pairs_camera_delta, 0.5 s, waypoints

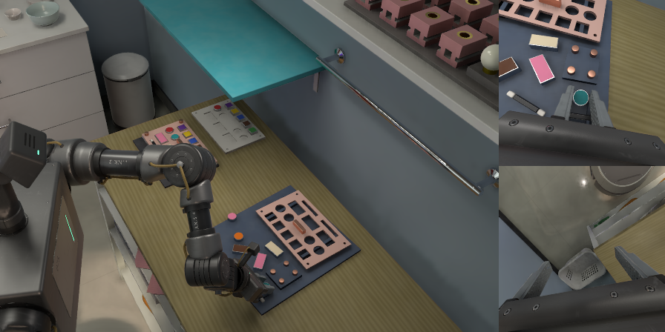R -56 502 967, 0 72 69, -14 -69 71, 110. L 42 313 1490, 55 28 79, 56 58 -59, 28. Base. Camera 1289, 0 -72 -69

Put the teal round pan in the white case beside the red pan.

R: position x=+0 y=+0 z=+0 | L: position x=-1 y=-9 z=-9 grip=-8 | base forward=+0 left=+0 turn_left=+0.0
